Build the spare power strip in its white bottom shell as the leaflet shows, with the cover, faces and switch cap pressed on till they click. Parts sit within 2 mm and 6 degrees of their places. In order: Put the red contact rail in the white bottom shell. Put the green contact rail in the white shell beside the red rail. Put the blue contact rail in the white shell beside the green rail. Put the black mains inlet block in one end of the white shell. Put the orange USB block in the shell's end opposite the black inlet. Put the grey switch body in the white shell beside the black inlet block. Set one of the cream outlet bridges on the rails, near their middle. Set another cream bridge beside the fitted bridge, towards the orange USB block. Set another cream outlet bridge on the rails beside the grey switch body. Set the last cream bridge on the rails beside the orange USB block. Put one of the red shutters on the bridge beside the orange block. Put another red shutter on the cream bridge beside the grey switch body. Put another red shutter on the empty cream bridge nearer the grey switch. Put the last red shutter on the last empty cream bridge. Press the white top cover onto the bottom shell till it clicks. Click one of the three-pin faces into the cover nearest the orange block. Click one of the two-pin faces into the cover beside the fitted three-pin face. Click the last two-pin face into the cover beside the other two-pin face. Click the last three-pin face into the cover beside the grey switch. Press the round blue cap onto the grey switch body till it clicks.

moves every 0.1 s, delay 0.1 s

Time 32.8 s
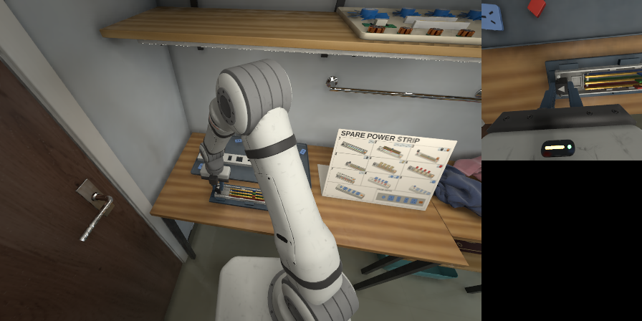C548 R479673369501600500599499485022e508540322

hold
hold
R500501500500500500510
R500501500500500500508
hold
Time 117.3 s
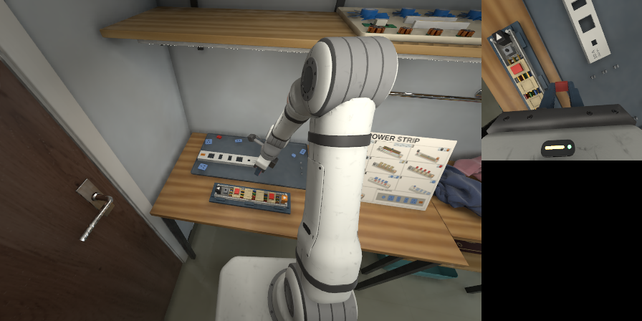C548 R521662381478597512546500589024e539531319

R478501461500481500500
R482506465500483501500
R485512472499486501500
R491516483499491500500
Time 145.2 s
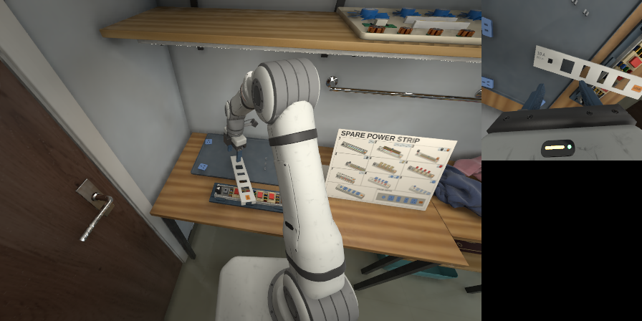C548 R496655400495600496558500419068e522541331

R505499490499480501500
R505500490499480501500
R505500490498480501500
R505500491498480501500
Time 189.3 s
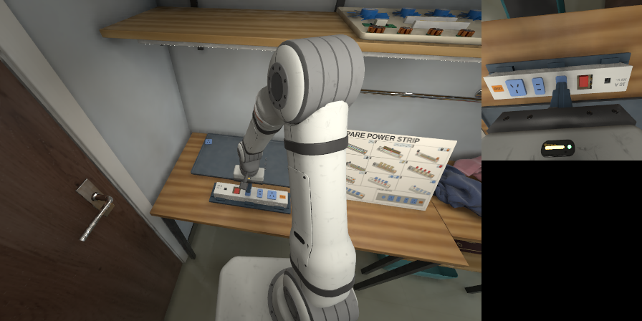C548 R511667362501600500401501515000e526530315

R500505500
R500505500
R500504500
hold
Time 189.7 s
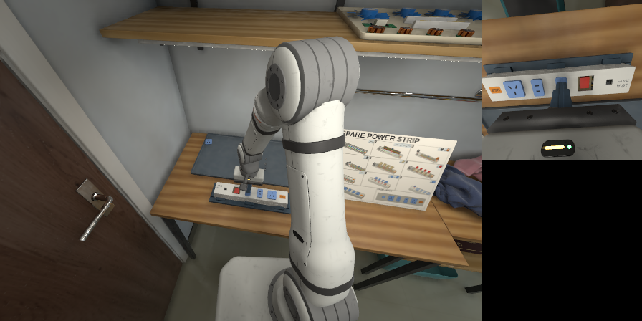C548 R511669363501600500401501515000e526531317

hold
R500506500
R500511500
R500515500
R500518500
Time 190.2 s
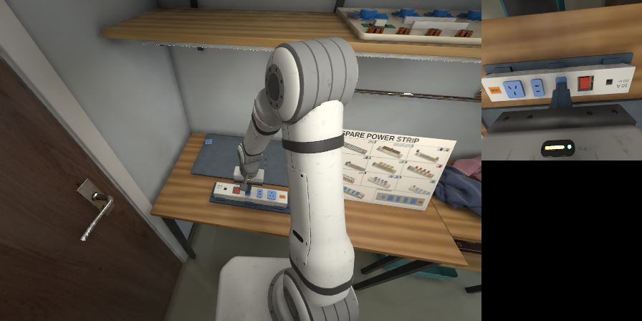C547 R511669363500600500401500515000e526531318

R500519500
R500517500
R500510500
R500503500
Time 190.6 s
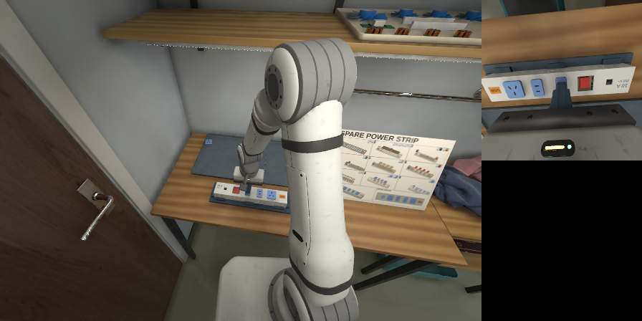C547 R511669364500600501401500515000e525531318

R500501500
hold
hold
R500499500
R500496500
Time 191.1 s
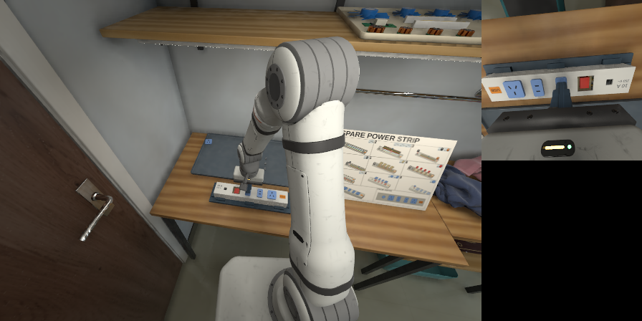C548 R511669363501600500401501515000e526531317

R500490500
R500484500500501500500
R498481501500504500500
R496483504500508500540
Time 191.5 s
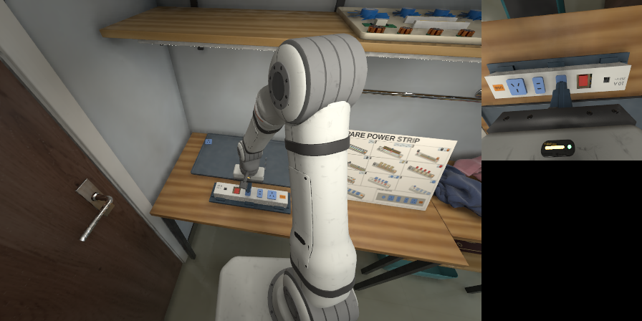C548 R511665363501600500401501516000e527529314

R493489506500512500540
R491496508500515500540
R489499509500518500540
R488500510500519500537
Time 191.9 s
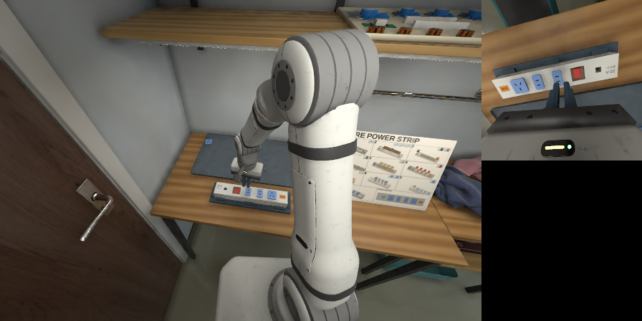C548 R508660365501600500406501534017e526528312

R488500510500520500500
R488500510500520500500
R488500510500520500500
R489501510500520500500
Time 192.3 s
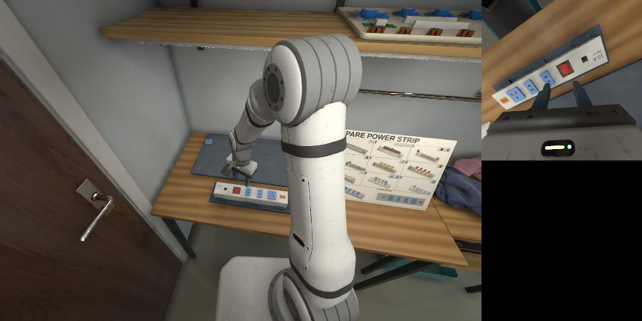C548 R504660369501600500417501556049e524529314

R489500511500519501500
R489500510500519501500
R488500510500520500500
R488500510500520500500
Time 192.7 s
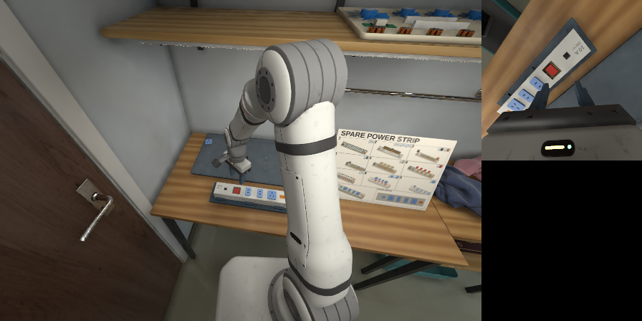C548 R498661374500600500439500579050e521532317

R488500511500520500500
R489500510500519500500
R489500510500519500500
R489499510500519500500
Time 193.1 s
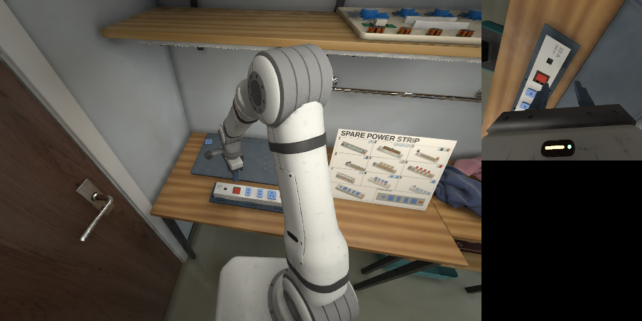C548 R493661378500600500464500593050e519534320

R490500509500518500500
R491501508500515500500
R493500506501511500500
R495499503500507500500
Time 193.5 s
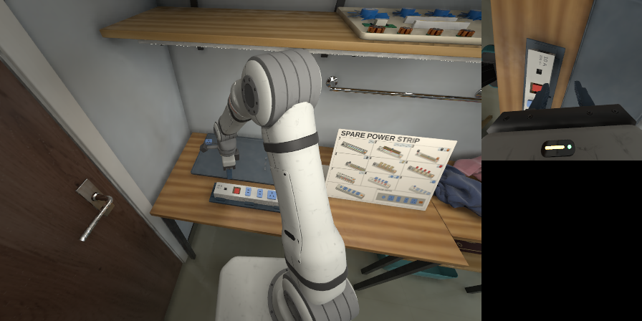C548 R489661382500600500487500599050e517536322

R498500501500504500500
hold
R500500500
hold
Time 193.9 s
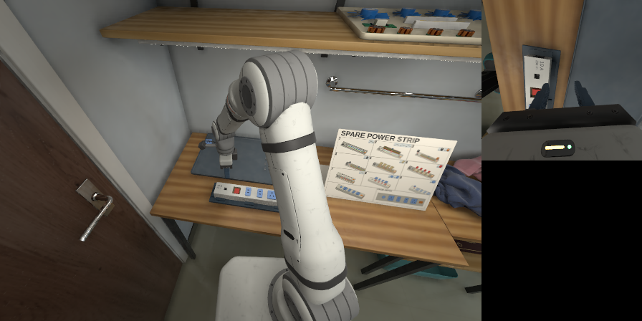C548 R489661382500600500492500600050e517536322

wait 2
B503500500
B512500500
B524500500
B532500500
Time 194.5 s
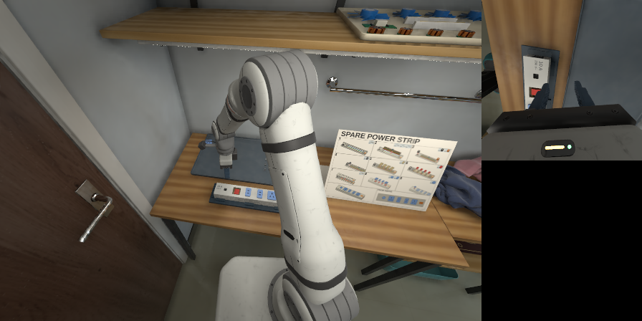C547 R489660383500600500492500600050e517536323

B534500500
B530500500
B522500500
hold
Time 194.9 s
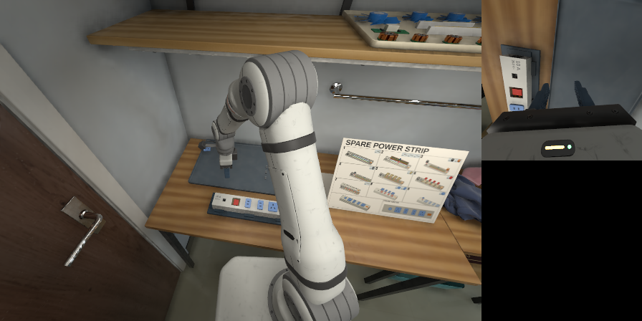C548 R489661382500600500492500600050e517536322

R500499499
hold
hold
hold
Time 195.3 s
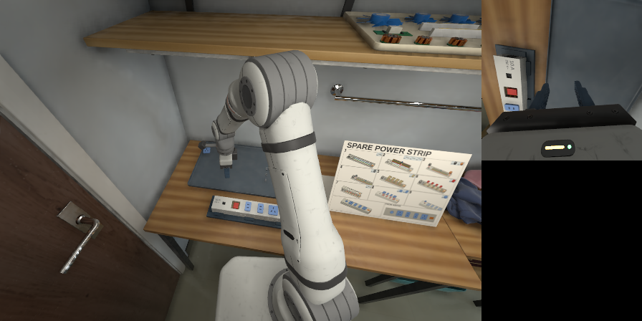C548 R489660382500600500492500600050e517536322

hold
hold
hold
R500501500
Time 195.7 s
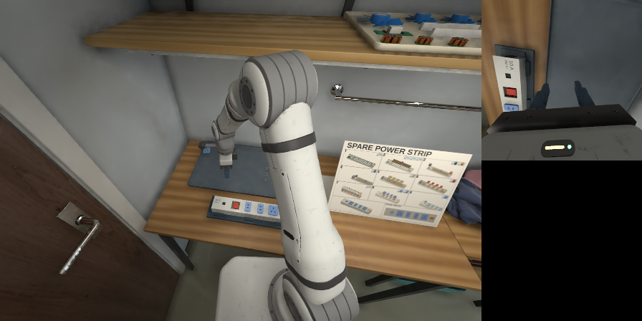C548 R489661382500600500492500600050e517536322

R500506500e500507500
R500515500e500515500
R500522500e500522500
R500524500e500523501
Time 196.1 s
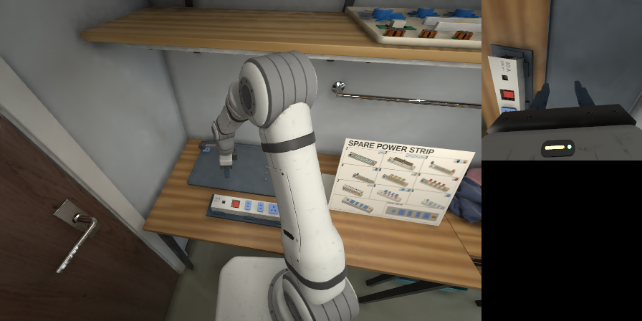C548 R489661382500600500492500600050e517537322

R500522500e500522500
R500516500e501518498
hold
R500501500
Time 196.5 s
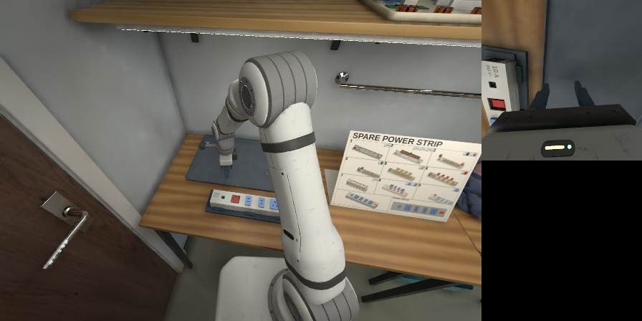C548 R489660382500600500492500600050e517536322

hold
hold
hold
R497497504
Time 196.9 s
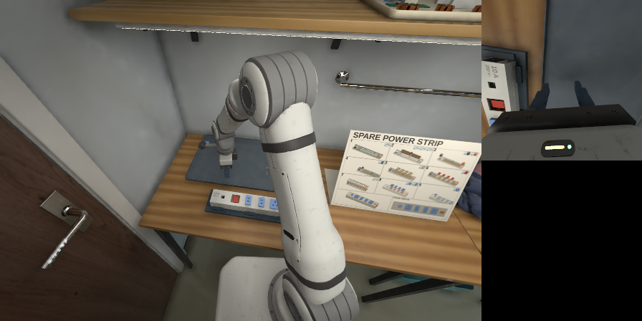C548 R489661382500600500492500600050e517536322

R492494511
R485495523
R479498535
R474500544
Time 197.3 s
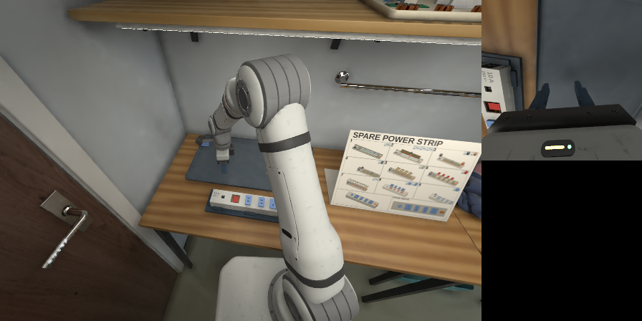C548 R484659389500600500492500600050e515538324

R471500549
R470500551
R470501551
R470501551
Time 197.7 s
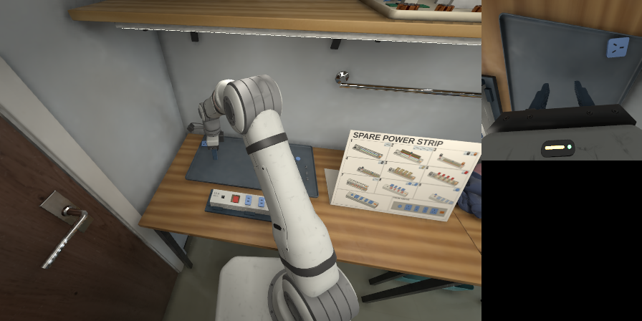C548 R472659409501600499493501600050e509551336

R470500550
R472500546
R476500540
R483501529
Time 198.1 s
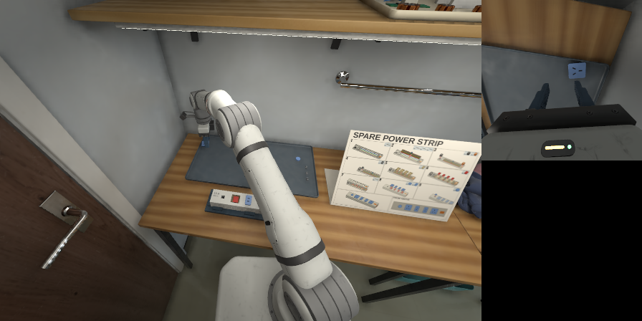C548 R461659428501600499493501600050e502572348

R489502519
R494501509
hold
hold
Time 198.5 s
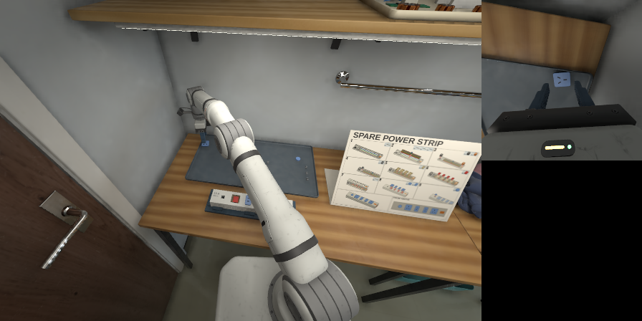C548 R457659435500600500493500600050e498588353

hold
hold
R500506500500501500500
R500513500
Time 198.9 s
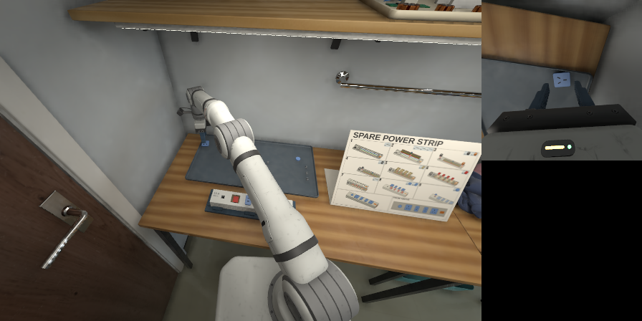C548 R457659435500600500493500600050e498588353

R500519500
R500519500
R500516500
R500511500
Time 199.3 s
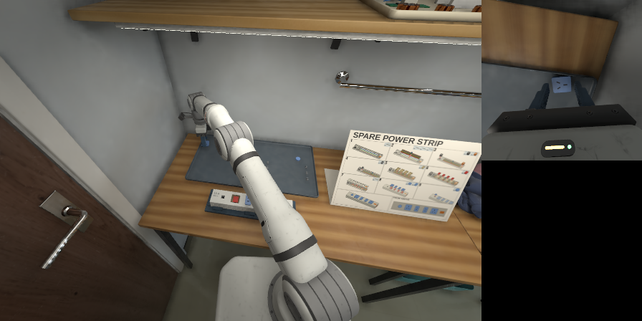C548 R457668435500600500494500600050e498592354

hold
hold
hold
R500500500501500500460
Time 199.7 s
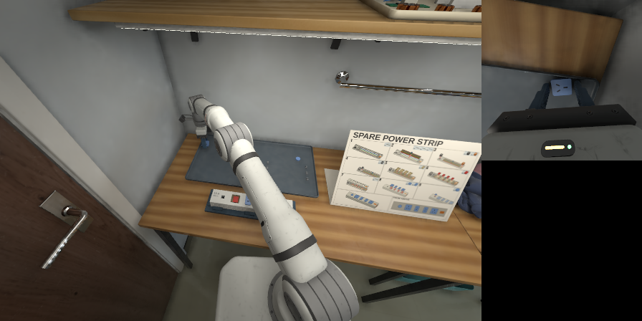C548 R457669435500600500494500600050e498592354

R500500500501500500460
R500499500500500500460
R500499500500500500460
R500500500
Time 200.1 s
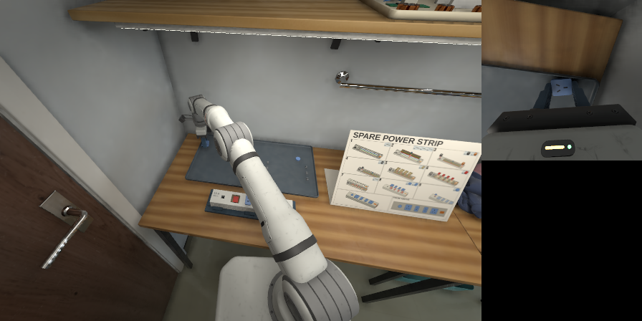C548 R457669435500600500494500600039e498592354

hold
hold
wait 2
R500492500
R500483500
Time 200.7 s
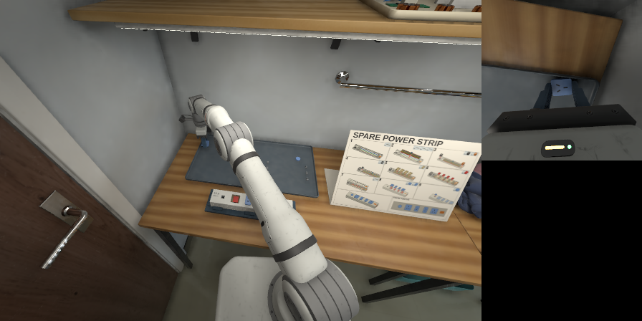C548 R457669435500600501494499600038e498591354

R501471499
R502465495
R507465486500501500500
R512471474499502500500
